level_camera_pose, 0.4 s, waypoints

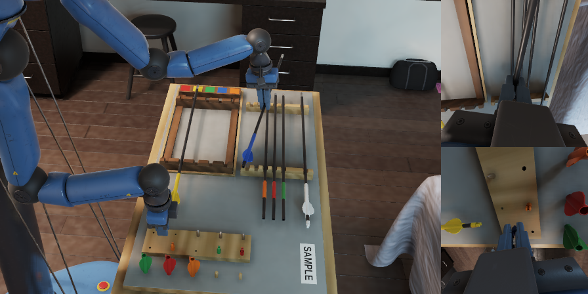R -137 1144 1132, 3 97 22, -10 23 -97, 9. L 158 1054 1601, 15 99 -4, 96 -15 -24, 8. Base. Camera 1229, 1 61 79, 100 -1 0
R466786533503597522490523403009 L540764650515599496596485476008 B500500500

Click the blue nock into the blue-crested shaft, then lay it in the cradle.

R483779542512577562490563423000 L540763650515599496596485476000
